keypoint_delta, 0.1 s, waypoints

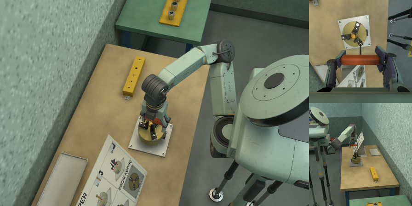R 17 1135 633, 1 100 2, 91 0 -40, 78. Base. Camera 1351, 1 84 54, 100 -1 0

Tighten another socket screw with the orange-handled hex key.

R500499500509500495491500504 B500500500
